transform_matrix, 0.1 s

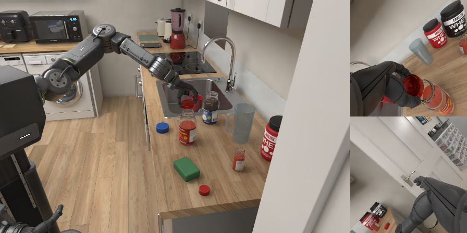R 445 -17 140, 31 95 0, 95 -31 0, 81, tips 12 -31 89, 18 110 90, 3 111 91, -11 111 88, -26 106 69. L 380 599 199, 5 9 -99, -49 -86 -11, 54, tips 13 -7 105, 20 -73 106, 5 -73 105, -9 -36 47, -18 -35 43. Camera 875 -180 680, -50 70 -51, 81 58 0
right matrix: 0.002 0.951 0.310 0.445 -0.001 -0.310 0.951 -0.017 1.000 -0.002 0.000 0.140; gripper: 0.081; thumb: 0.012 -0.031 0.089; index: 0.018 0.110 0.090; middle: 0.003 0.111 0.091; ring: -0.011 0.111 0.088; little: -0.026 0.106 0.069
left matrix: 0.867 -0.495 0.054 0.380 -0.497 -0.863 0.092 0.599 0.001 -0.106 -0.994 0.199; gripper: 0.054; thumb: 0.013 -0.007 0.105; index: 0.020 -0.073 0.106; middle: 0.005 -0.073 0.105; ring: -0.009 -0.036 0.047; little: -0.018 -0.035 0.043

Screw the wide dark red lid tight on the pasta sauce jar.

right matrix: 0.000 0.951 0.309 0.445 -0.003 -0.309 0.951 -0.017 1.000 -0.001 0.003 0.140; thumb: 0.012 -0.032 0.089; middle: 0.003 0.111 0.090; little: -0.026 0.105 0.070
left matrix: 0.867 -0.492 0.078 0.387 -0.498 -0.857 0.134 0.590 0.001 -0.155 -0.988 0.185; gripper: 0.038; thumb: 0.014 -0.025 0.103; index: 0.019 -0.064 0.105; middle: 0.005 -0.063 0.104; little: -0.018 -0.034 0.044
